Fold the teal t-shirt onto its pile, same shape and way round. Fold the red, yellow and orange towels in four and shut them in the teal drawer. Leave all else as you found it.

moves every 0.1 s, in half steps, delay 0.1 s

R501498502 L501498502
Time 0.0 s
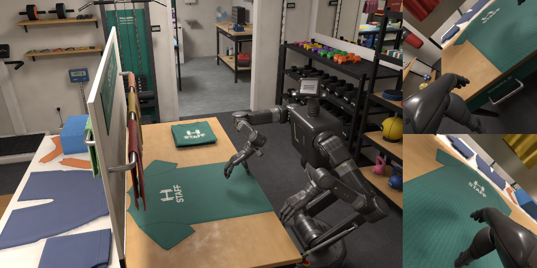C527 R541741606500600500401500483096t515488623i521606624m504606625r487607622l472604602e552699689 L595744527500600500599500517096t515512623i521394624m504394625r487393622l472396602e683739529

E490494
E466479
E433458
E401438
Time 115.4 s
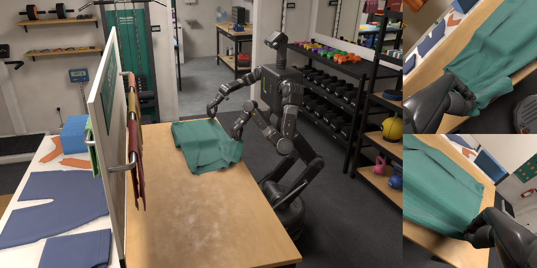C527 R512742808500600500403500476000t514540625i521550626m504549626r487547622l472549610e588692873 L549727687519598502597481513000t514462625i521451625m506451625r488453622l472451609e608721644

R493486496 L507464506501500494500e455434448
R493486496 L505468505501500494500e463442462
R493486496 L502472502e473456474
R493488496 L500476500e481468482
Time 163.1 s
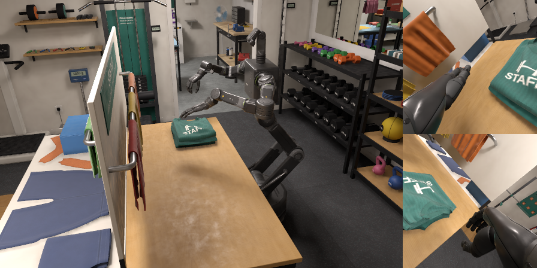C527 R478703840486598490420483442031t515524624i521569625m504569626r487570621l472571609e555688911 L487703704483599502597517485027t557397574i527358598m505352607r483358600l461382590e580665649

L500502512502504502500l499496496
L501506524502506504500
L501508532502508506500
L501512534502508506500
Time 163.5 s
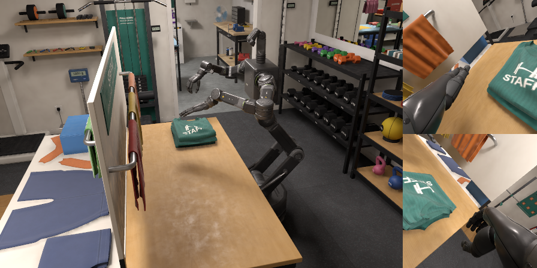C527 R478703840486598490420483442031t515524624i521569625m504569626r487570621l472571609e555688911 L487704707481598504597519482030t555396574i527356597m504347602r482355597l460377585e579666649

L499514536504510508500
L499516540504510508500e488506504
L499518542504512508500
L499518544504512510500
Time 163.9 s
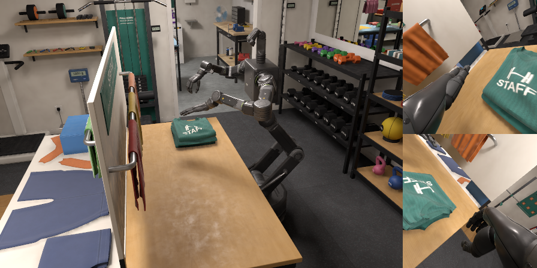C527 R478703840486598490420483442031t515524624i521569625m504569626r487570621l472571609e555688911 L486707716477597508594525476030t555396575i527356597m504347602r482355597l460377585e577668650

R500500500 L499524544504512510500
L499526544504514510500
L499528544504514510500
L499530546504514510500
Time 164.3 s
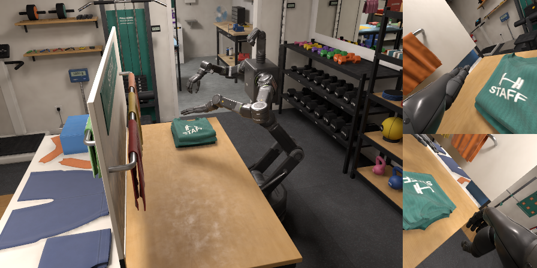C527 R478703840486598490420483442031t515524624i521569625m504569626r487570621l472571609e555688911 L486713725471595513589532468030t555396575i527356597m504347602r482355597l460377585e574671652

L499532544504516510500
L497534542504516510500
L497536540504516512500
L497538540506516512500
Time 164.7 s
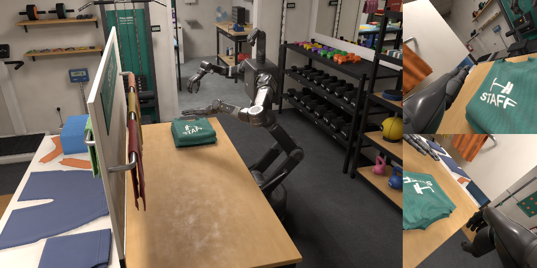C527 R478703840486598490420483442031t515524624i521569625m504569626r487570621l472571609e555688911 L485720735466592519582539459030t555396575i527356597m504347602r482355597l460377585e571678654

L497538538506516512500
L497540536506516512500
L497540532504514512500
L497540532504514510500
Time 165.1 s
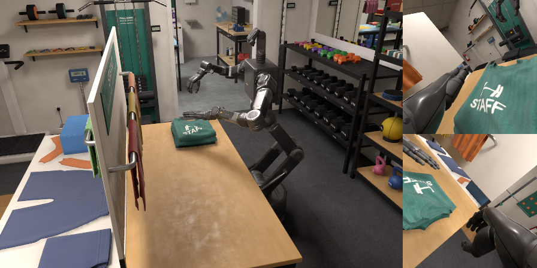C527 R478703840486598490420483442031t515524624i521569625m504569626r487570621l472571609e555688911 L484728743461588527573548451030t555396575i527356597m504347602r482355597l460377585e570686657

L495542532
L495542530502504502500
L495544528
L497546526
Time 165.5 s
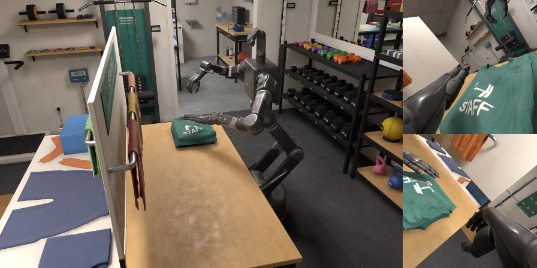C527 R478703840486598490420483442031t515524624i521569625m504569626r487570621l472571609e555688911 L483737750459586531569551448030t555396575i527356597m504347602r482355597l460377585e568694662

L496546520
L498542512
L500540504
L500538502
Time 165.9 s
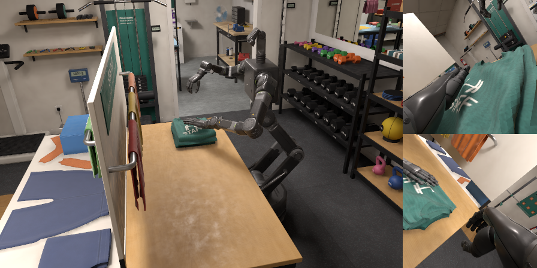C527 R478703840486598490420483442031t515524624i521569625m504569626r487570621l472571609e555688911 L482747754459586531569551448030t555396574i527356597m504347602r482355597l460377585e568702667

L500536500
L500532500
L500530498
L502526498
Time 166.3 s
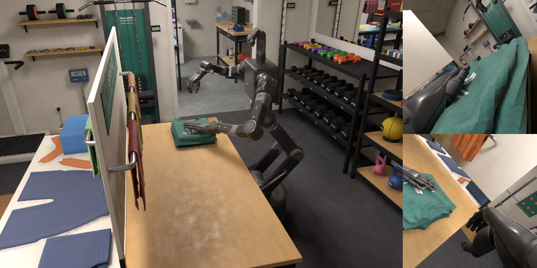C527 R478703840486598490420483442031t515524624i521569625m504569626r487570621l472571609e555688911 L482754754459586531569551448030t555396575i527356597m504347602r482355597l460377585e569707670

L502514498
L500504498
hold
hold
hold
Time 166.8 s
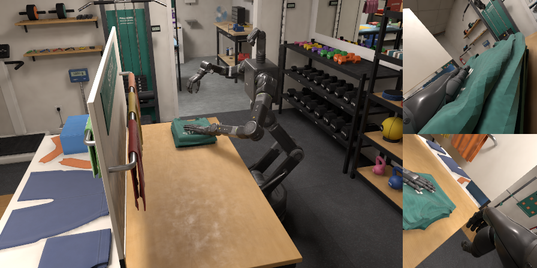C527 R478703840486598490420483442031t515524624i521569625m504569626r487570621l472571609e555688911 L482757754459586531569551448030t555396575i527356597m504347602r482355597l460377585e570709672

L502484498
L502470498
L500460498e488474484
L500456498e486470482
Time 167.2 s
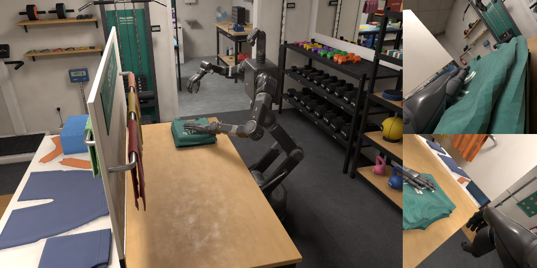C527 R478703840486598490420483442031t515524624i521569625m504569626r487570621l472571609e555688911 L482753754459586531569551448030t555396575i527356597m504347602r482355597l460377585e570707670

L500450496e490468480
L502450496e492470482
L502446494500496500500e494472482
L502446492500494500500
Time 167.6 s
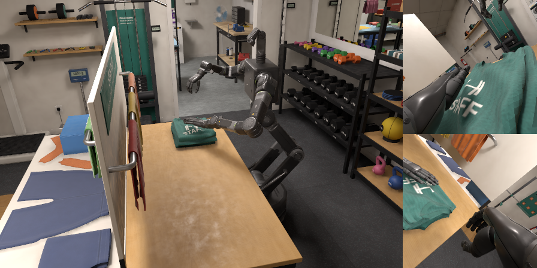C527 R478703840486598490420483442031t515524624i521569625m504569626r487570621l472571609e556688911 L482743753459586531569551449030t555396575i527356597m504347602r482355597l460377585e567701667

L502444488500488500500
L502444486500482500500
L504444480500478500500
L501444474500478500500
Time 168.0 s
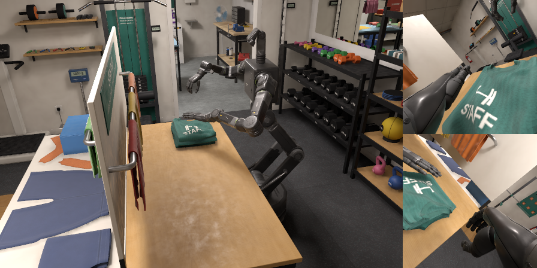C527 R478703840486598490420483442031t515524624i521569625m504569626r487570621l472571609e555688911 L482732751456586526574551456030t555396575i527356597m504347602r482355597l460377585e568698664

L499442468500476500500
L499444466500476500500
L499444460500478500500
L497446454498478500500
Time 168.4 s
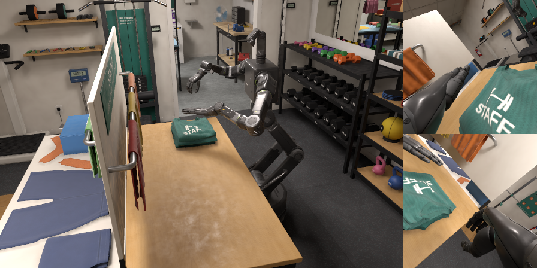C527 R478703840486598490420483442031t515524624i521569625m504569626r487570621l472571609e555688911 L482720744452586519580551469030t555396575i527356597m504347602r482355597l460377585e569696662

L497450450500478498500
L499454448500478498500e506468484
L497456446500478500500
L497460446498480500500
